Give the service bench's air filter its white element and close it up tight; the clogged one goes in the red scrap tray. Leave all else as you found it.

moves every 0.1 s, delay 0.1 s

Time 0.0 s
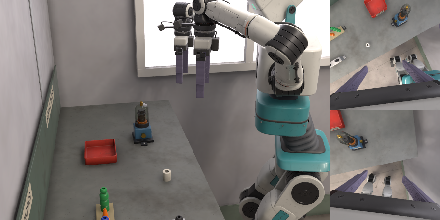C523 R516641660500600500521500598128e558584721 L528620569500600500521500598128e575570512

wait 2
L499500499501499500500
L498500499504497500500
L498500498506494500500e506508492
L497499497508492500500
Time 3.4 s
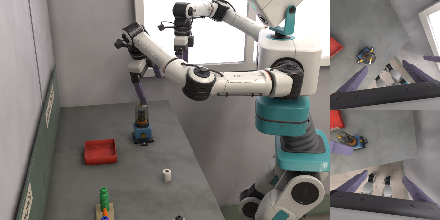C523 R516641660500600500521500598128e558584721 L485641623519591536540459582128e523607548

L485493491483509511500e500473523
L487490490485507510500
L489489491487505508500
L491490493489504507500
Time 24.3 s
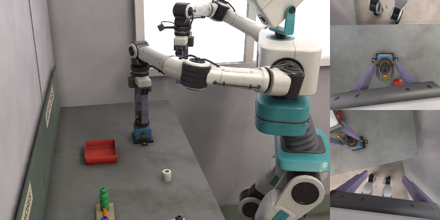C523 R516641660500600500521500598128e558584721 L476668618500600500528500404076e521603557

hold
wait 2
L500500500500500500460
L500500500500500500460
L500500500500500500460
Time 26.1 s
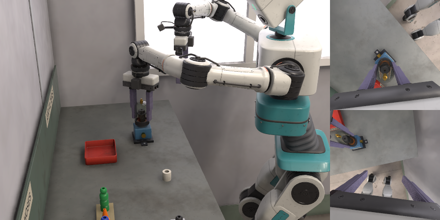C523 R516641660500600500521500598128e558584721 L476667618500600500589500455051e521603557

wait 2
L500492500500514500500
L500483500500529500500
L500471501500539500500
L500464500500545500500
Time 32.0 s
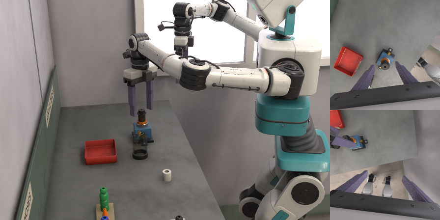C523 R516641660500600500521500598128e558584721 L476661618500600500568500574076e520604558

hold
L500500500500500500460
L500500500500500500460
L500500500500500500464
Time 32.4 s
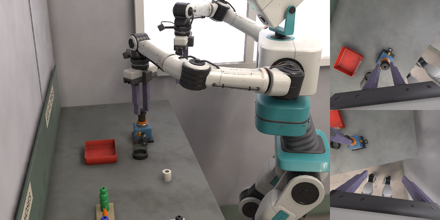C523 R516641660500600500521500598128e558584721 L476661618500600500568500574036e520604558

hold
hold
hold
L500499500500488500500
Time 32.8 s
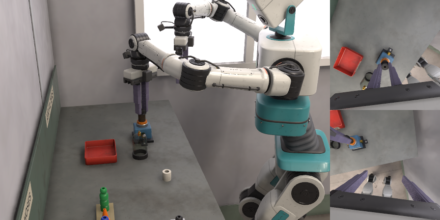C523 R516641660500600500521500598128e558584721 L476661618500600500568500574024e520604558

L499498500500465500500
L499497500500450500500
L499497500500446501500
L499497500500445501500
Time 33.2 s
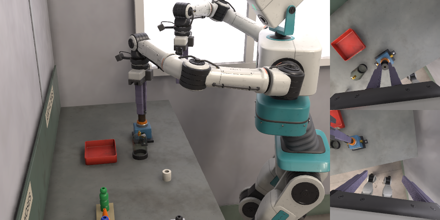C523 R516641660500600500521500598128e558584721 L476661618501600500519500598024e520604558

L499497500500445501500
L499497500500445501500e500494501
L499497500500445501500
L499497500500445501500
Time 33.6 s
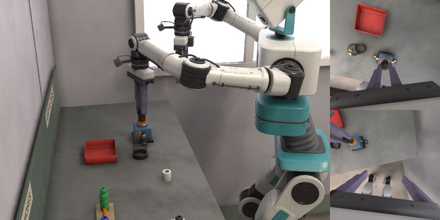C523 R516641660500600500521500598128e558584721 L476661618500600500440500580024e521603558

L499497500500446500500
L500497499500446500500
L500497499500445501500
L500497499500445500500
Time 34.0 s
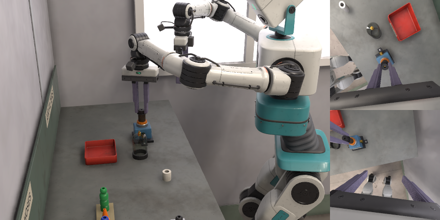C523 R516641660500600500521500598128e558584721 L476661618500600500400500510024e521603558

L500497500500445500500
L500497500500445500500e501492501
L500497500500445500500
L500497499499445500500
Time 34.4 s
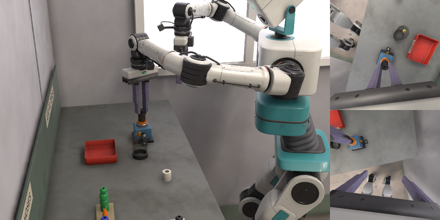C523 R516641660500600500521500598128e558584721 L476661618500600500426500432024e521601558

L500497500499446500500
L500497500500446500500
L500497500500445501500
L500497500500445500500
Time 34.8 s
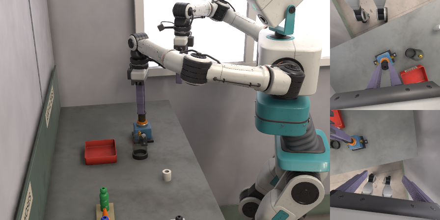C523 R516641660500600500521500598128e558584721 L476661618500600500500500400024e521600558

L501497500500445500500
L500497500500445500500
L500497500500445500500
L500497500500445500500
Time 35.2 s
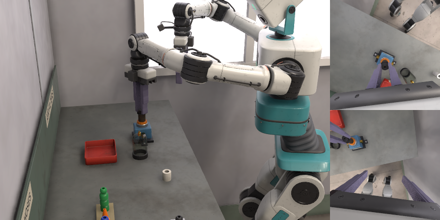C523 R516641660500600500521500598128e558584721 L476661618500600500575500434024e521599558

L500497500500446500500e502491501
L500497500499458500500
L500497501499480500500
L500497501500495500500
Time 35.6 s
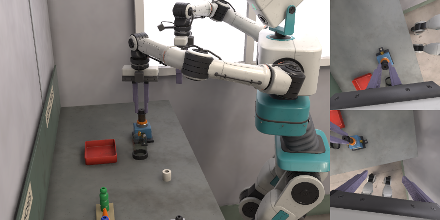C523 R516641660500600500521500598128e558584721 L476660618500600500600500496024e522596558

hold
hold
L500497501500500500516
hold
hold
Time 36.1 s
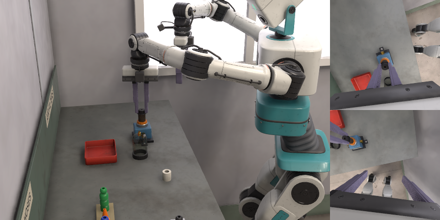C523 R516641660500600500521500598128e558584721 L476660618500600499600500498024e522596559

L501498500500501500500
hold
hold
L500502499500512500500
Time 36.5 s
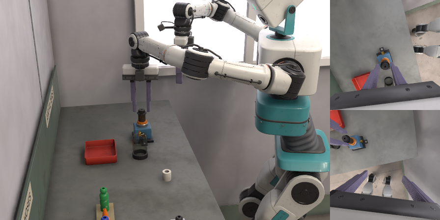C523 R516641660500600500521500598128e558584721 L476659618500600500600500497040e522596559

L500502500500533500500
L500502500500546500500
L500501500500550500500
L500501500500551500500
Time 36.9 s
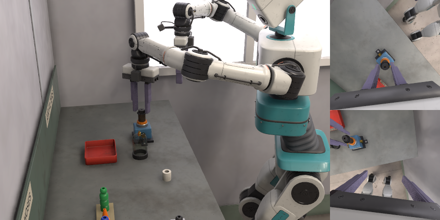C523 R516641660500600500521500598128e558584721 L476660618500600500586500448040e522597558

L500501500500551500500
L500500500500551500500
L500500500500551500500
L500500500500551500500
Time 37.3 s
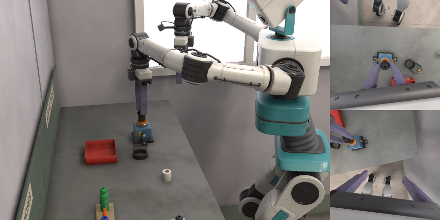C523 R516641660500600500521500598128e558584721 L476660618500600500524500403040e521599558

L500500500500551500500
L500500500500551500500
L500500500500551500500
L500500500500551500500
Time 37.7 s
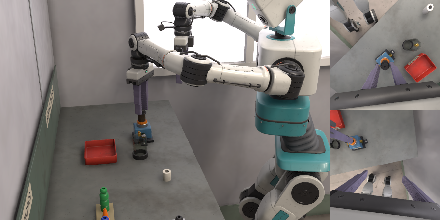C523 R516641660500600500521500598128e558584721 L476660618500600500449500414040e521601558

L500500500500551500500
L500500500500551500500
L500500500500551500500
L500500500500551500500
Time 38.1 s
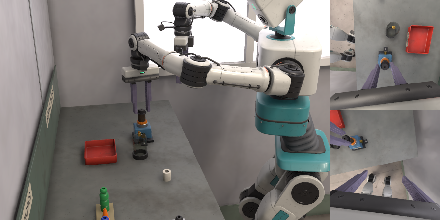C523 R516641660500600500521500598128e558584721 L476660618500600500403500474040e521602558

L500500500500551500500e501498499
L500500500500551500500
L500499500500551500500
L500500500500551500500
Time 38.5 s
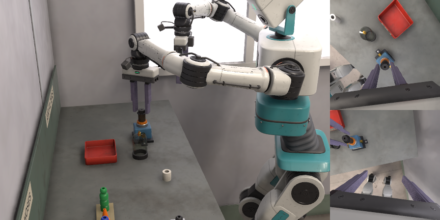C523 R516641660500600500521500598128e558584721 L476660618500600500413500550040e521602558

L500500500500551500500
L500500500500551500500
L500500500500551500500
L500500500500551500500
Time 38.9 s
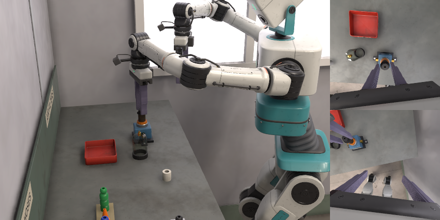C523 R516641660500600500521500598128e558584721 L476660618500600500473500596040e521603558

L500501500500551500500
L500500500500551500500
L500500500500551500500
L500500500499539500500
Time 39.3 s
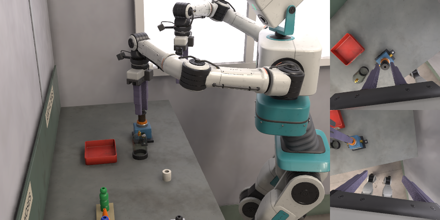C523 R516641660500600500521500598128e558584721 L476660618500600501549499587040e520604558

L500500500499519500500
hold
hold
L500500500500499501460
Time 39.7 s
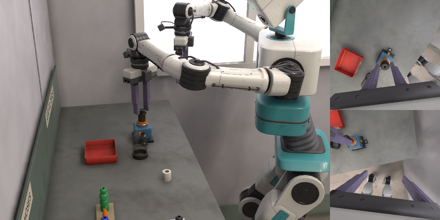C523 R516641660500600500521500598128e558584721 L476660618501600500570500571040e520605559

hold
L500500500500500500500
hold
L500500500
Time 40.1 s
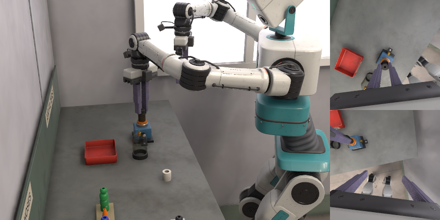C523 R516641660500600500521500598128e558584721 L476660618500600500570501571024e520605558

hold
L500500500501496500500
L500499500501477500500
L500498500500456500500
L500498500500447499500e501494501
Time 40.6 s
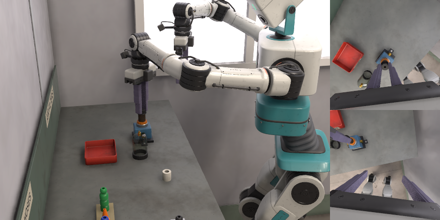C523 R516641660500600500521500598128e558584721 L476660618500600500551500586024e520605558

L500497500501446500500
L500497500500445500500
L500497500500445500500
L500497500500445500500
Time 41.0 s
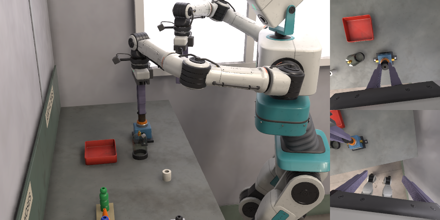C523 R516641660500600500521500598128e558584721 L476660618500600500470500595024e521603558

L500497500500445500500
L500497500500445501500
L500497500500445501500
L500497500500445500500
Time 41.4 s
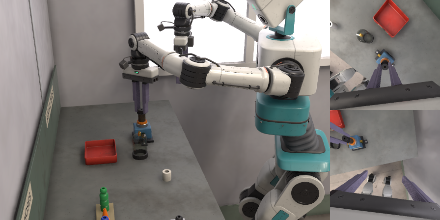C523 R516641660500600500521500598128e558584721 L476660618500600500409500542024e521603558

L500497500500445500500
L500497500500446500500
L500497500500446500500e502493499
L500497500500445500500
